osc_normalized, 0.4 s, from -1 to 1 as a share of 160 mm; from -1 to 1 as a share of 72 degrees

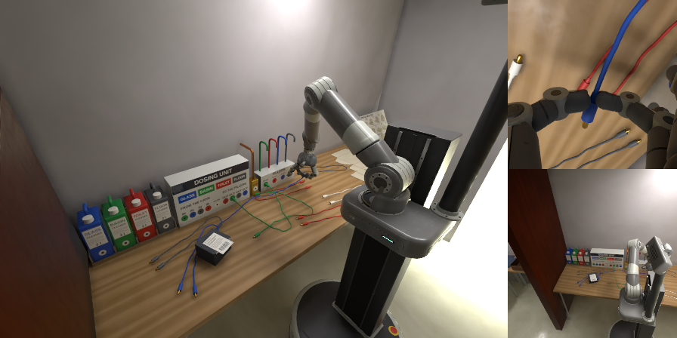R -153 -538 113, -5 -10 -99, 35 -94 7, 5, tips 0 -14 158, 30 95 176, 0 14 160, -30 95 176. Base. Camera 800 276 841, -50 -72 -48, -82 58 -1

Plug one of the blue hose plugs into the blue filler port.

[-0.583, 0.004, -0.035, -0.004, 0.003, 0.046, 1.00, 0.000, 0.000, 0.000, 0.000, 0.000, 0.000, 0.000, 0.000, 0.000, 0.000, 0.000, 0.000, 0.000, 0.000, 0.000]
